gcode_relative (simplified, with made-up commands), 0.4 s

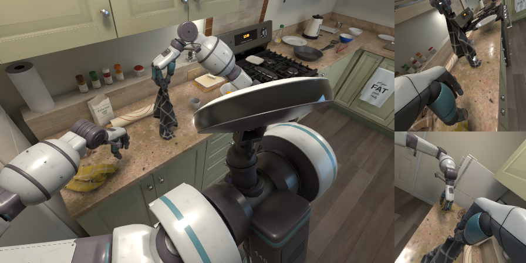R 687 -106 1262, 1 10 -99, 9 99 10, 0, tips 24 49 154, 31 61 155, 10 63 156. L 601 175 1058, 1 0 -100, -71 71 -1, 38, tips 21 -29 153, 30 -87 155, 6 -87 154. Base. Camera -66 287 1796, 55 -45 -71, -60 -80 4

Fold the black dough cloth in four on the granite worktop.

T1 G91 G1 X0.0 Y0.0 Z0.0 A0.0 B0.0 C0.0 S0.2
T2 G91 G1 X0.0 Y0.0 Z0.0 A0.0 B0.0 C0.0 S37.6
